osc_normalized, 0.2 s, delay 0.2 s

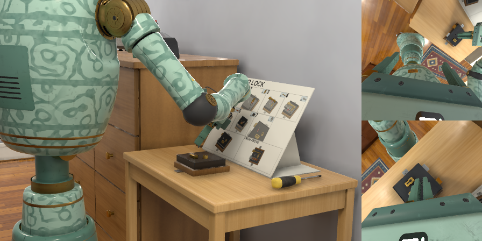R 338 -310 885, -25 51 -82, 89 45 0, 8. L 330 -19 1143, -12 -16 -98, -16 -97 18, 110. Base. Camera -1076 -1072 1237, 85 50 -18, 51 -86 1

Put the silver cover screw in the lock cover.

[-0.005, -0.003, -0.020, 0.000, 0.000, 0.000, 1.00, 0.000, 0.000, 0.000, 0.000, 0.000, 0.000, -1.00, 0.000, 0.000, 0.000]
